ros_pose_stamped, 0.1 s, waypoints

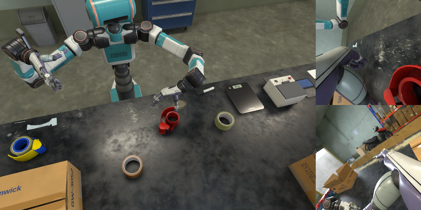R 500 -215 426, 9 98 -15, 100 -10 -2, 93, tips 15 -37 105, 21 130 99, 4 132 103, -13 132 99, -32 124 77. L 595 171 142, 42 -31 -85, 58 82 -1, 93, tips 15 10 122, 21 -103 119, 4 -105 123, -13 -106 119, -28 -102 98. Camera 1098 -21 946, -54 16 -83, 26 97 2
right_pose: {position: {x: 0.5004, y: -0.2151, z: 0.4261}, orientation: {x: -0.566, y: -0.506, z: -0.478, w: 0.442}}
right_gripper: {position: 0.0931}
right_thumb: {thumb_x: 0.0148, thumb_y: -0.0371, thumb_z: 0.1052}
right_index: {index_x: 0.0214, index_y: 0.1305, index_z: 0.0987}
right_middle: {middle_x: 0.0038, middle_y: 0.1324, middle_z: 0.1029}
right_ring: {ring_x: -0.0127, ring_y: 0.1325, ring_z: 0.0994}
right_little: {little_x: -0.0321, little_y: 0.1239, little_z: 0.0767}
left_pose: {position: {x: 0.5950, y: 0.1714, z: 0.1420}, orientation: {x: 0.291, y: 0.917, z: -0.086, w: 0.257}}
left_gripper: {position: 0.0931}
left_thumb: {thumb_x: 0.0150, thumb_y: 0.0097, thumb_z: 0.1220}
left_index: {index_x: 0.0213, index_y: -0.1034, index_z: 0.1190}
left_middle: {middle_x: 0.0040, middle_y: -0.1049, middle_z: 0.1229}
left_ring: {ring_x: -0.0126, ring_y: -0.1056, ring_z: 0.1194}
left_little: {little_x: -0.0284, little_y: -0.1015, little_z: 0.0984}

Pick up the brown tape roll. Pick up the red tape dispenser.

right_pose: {position: {x: 0.5006, y: -0.2145, z: 0.4265}, orientation: {x: -0.566, y: -0.506, z: -0.478, w: 0.442}}
right_thumb: {thumb_x: 0.0149, thumb_y: -0.0370, thumb_z: 0.1050}
right_index: {index_x: 0.0213, index_y: 0.1305, index_z: 0.0986}
right_middle: {middle_x: 0.0039, middle_y: 0.1318, middle_z: 0.1034}
right_ring: {ring_x: -0.0126, ring_y: 0.1317, ring_z: 0.0999}
right_little: {little_x: -0.0322, little_y: 0.1240, little_z: 0.0766}
left_pose: {position: {x: 0.5954, y: 0.1698, z: 0.1414}, orientation: {x: 0.299, y: 0.914, z: -0.088, w: 0.260}}
